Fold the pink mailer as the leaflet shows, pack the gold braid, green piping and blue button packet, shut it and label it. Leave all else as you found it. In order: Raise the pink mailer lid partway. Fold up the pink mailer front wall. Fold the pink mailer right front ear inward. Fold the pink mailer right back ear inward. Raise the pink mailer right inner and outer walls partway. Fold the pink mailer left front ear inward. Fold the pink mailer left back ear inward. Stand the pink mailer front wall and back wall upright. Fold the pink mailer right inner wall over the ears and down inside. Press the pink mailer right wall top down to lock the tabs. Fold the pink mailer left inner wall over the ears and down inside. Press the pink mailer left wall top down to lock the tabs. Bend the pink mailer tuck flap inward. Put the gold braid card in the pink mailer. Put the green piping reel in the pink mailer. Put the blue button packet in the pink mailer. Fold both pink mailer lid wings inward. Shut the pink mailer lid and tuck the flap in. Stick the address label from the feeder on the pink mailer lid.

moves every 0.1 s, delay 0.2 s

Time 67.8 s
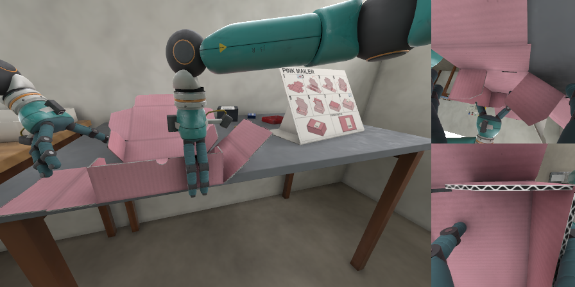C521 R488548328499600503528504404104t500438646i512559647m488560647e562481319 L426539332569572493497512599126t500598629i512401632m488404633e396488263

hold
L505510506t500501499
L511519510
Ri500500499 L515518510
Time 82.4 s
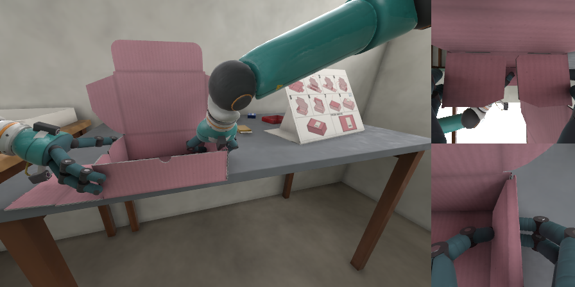C521 R495545351481574564596500529023t500480628i512521630m488521630e574470319 L445540325587541527472495596126t500595631i512414638m488415638e382504236

Rt500511495m500491497
Rt500511495i500489496m500490497
Rt500512494i500488495m500489496
Rt500513493
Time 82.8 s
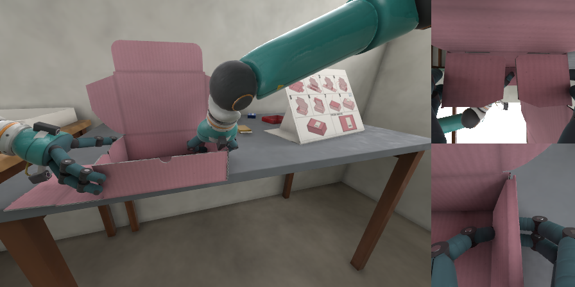C521 R496545351481574564596500529021t500481628i512520630m488520630e574470319 L445540325587541527472496596126t500595630i512414638m488415638e382505236

Lt500498502
Rt500514493i500487495m500488495
R500500500500500499500
Rt500514492i500486494m500487494
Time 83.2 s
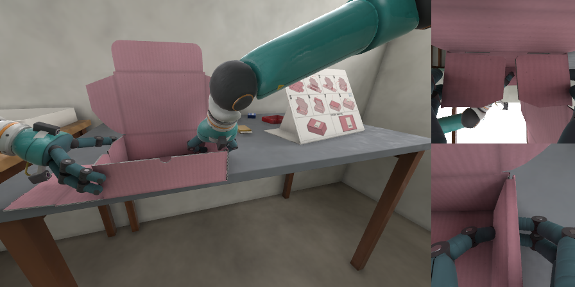C521 R496545351480574564596501529019t500483629i512519630m488519630e575470319 L445540325587541528472496596126t500595630i512414638m488415638e382504236

hold
Rt500514491i500485493m500486494 Lm500501501
hold
Rt500514491i500485492m500486493
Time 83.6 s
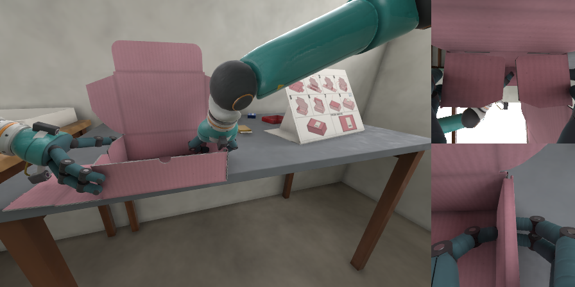C521 R496545352481574564596500528013t500486628i512517630m488516630e575470319 L445540325587541528472495596126t500595631i512414638m488415638e382504236

Rt500514491i500485492m500486493
Ri500485493m500486493 Lt500497502m500503502
Ri500485493 Lm500504502
Rt500512492m500486493 Lt500501499i500489494m500492496
